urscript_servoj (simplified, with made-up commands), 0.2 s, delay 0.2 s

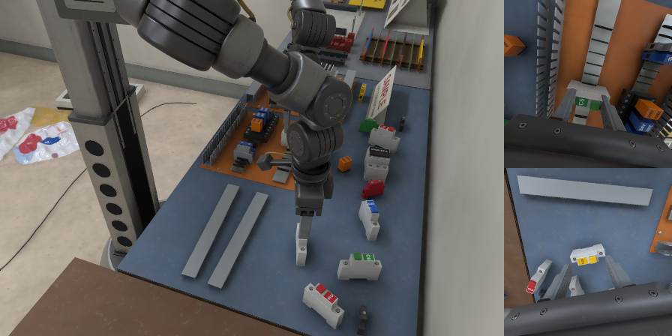R joints 87 39 -126 79 -52 5 -57, 545 -388 101, 0 0 -100, -16 99 0, 61. L joints 70 -9 -104 61 -71 -12 62, 486 -32 63, 0 0 -100, -99 13 0, 44. Torso joints 924. Base. Camera 558 -937 712, -16 73 -66, 98 22 1
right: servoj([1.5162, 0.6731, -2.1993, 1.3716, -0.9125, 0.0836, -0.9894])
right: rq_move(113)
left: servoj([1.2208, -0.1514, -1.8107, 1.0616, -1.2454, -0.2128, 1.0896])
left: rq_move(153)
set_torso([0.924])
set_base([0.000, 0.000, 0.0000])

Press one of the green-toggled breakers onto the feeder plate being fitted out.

right: servoj([1.5215, 0.6773, -2.1984, 1.3834, -0.9161, 0.0790, -0.9847])
left: servoj([1.2267, -0.1350, -1.7978, 1.1061, -1.2579, -0.2255, 1.1142])
left: rq_move(182)
set_torso([0.923])
